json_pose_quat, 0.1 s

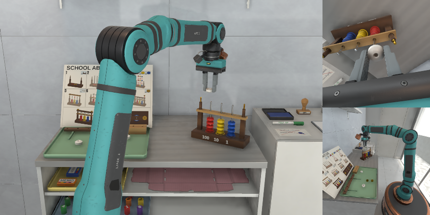R 751 -206 219, 0 0 -100, 27 96 0, 28. Camera -659 -412 599, 91 27 -31, 28 -96 0
{"arm": {"position": [0.751, -0.206, 0.219], "rotation": [0.001, -0.136, -0.991, -0.001], "gripper": 0.028}}

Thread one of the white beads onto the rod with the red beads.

{"arm": {"position": [0.756, -0.215, 0.215], "rotation": [0.001, -0.131, -0.991, -0.002], "gripper": 0.000}}
